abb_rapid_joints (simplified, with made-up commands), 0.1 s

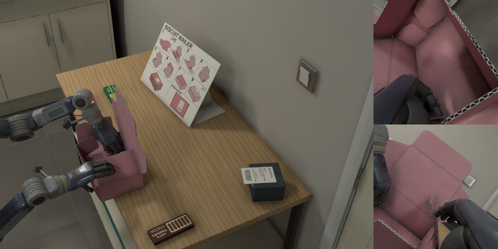R joints 96 -21 -107 126 -10 -54 -13, 506 -91 919, 64 9 -76, 76 10 65, 90, tips 15 -7 124, 21 97 126, 4 100 125, -13 100 121, -28 100 105. L joints 20 59 -41 69 56 -88 -55, 598 116 835, 19 18 -97, -23 96 13, 13, tips 14 -27 126, 20 -39 112, 4 -70 123, -12 -73 122, -28 -74 109. Torso joints 460. Base. Camera 299 -1198 2092, 33 68 -65, 90 -44 0
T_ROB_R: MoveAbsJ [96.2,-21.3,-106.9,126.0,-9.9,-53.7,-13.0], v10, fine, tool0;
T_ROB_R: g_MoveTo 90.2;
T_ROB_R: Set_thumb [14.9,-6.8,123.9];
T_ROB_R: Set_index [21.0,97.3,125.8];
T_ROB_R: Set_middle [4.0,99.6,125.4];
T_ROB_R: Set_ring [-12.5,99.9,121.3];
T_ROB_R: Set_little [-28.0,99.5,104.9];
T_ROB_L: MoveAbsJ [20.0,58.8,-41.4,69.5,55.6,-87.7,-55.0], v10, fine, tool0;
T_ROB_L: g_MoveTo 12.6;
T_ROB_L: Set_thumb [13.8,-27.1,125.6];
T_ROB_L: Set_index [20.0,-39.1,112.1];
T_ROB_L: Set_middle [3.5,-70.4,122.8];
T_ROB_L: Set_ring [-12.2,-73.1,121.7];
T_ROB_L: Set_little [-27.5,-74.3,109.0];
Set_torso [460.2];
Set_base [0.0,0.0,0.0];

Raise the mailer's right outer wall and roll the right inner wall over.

T_ROB_R: MoveAbsJ [102.2,-32.7,-110.2,122.2,-14.2,-59.1,-20.9], v500, fine, tool0;
T_ROB_R: g_MoveTo 89.0;
T_ROB_R: Set_thumb [15.1,-4.9,124.1];
T_ROB_R: Set_index [21.2,96.7,126.6];
T_ROB_R: Set_middle [4.0,99.2,125.3];
T_ROB_R: Set_ring [-12.5,99.7,121.1];
T_ROB_R: Set_little [-27.2,98.9,105.6];
T_ROB_L: MoveAbsJ [20.1,57.8,-41.9,68.2,55.3,-87.1,-55.9], v100, fine, tool0;
T_ROB_L: g_MoveTo 0.0;
T_ROB_L: Set_thumb [17.8,-35.8,124.3];
T_ROB_L: Set_index [20.0,-35.9,109.7];
T_ROB_L: Set_middle [4.0,-72.7,124.8];
T_ROB_L: Set_ring [-12.2,-73.0,121.7];
T_ROB_L: Set_little [-28.1,-74.4,109.0];
Set_torso [458.5];
Set_base [0.0,0.1,0.0];
